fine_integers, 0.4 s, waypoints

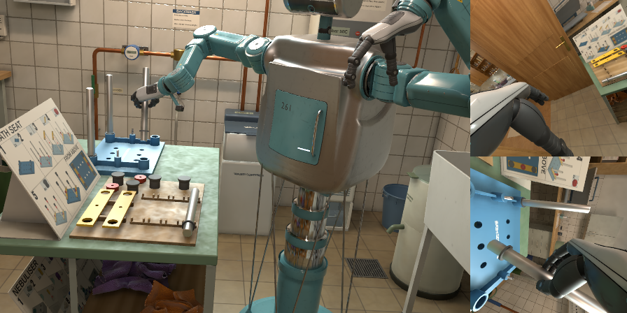R 291 -583 211, -35 -72 -60, 88 -47 4, 21, tips 15 29 125, 21 65 126, 4 65 125. L 354 360 474, 1 0 -100, -97 26 -1, 96, tips 15 12 123, 21 -106 124, 4 -106 125. Base. Camera 1172 852 610, -65 -69 -33, -74 66 8
29068,-58325,21070,21040,12315,-10172,2108,1523,2859,12455,2125,6465,12566,405,6467,12542,35448,36011,47416,-19118,24894,-75,9600,1521,1200,12309,2116,-10567,12424,410,-10621,12529,0,0,0

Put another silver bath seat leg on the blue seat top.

19905,-66524,20235,17554,11373,-13265,615,1531,3473,12327,2112,6152,12496,417,6174,12449,35443,36015,47420,-19115,24889,-69,9600,1521,1200,12310,2116,-10567,12424,410,-10621,12529,6,-7,3
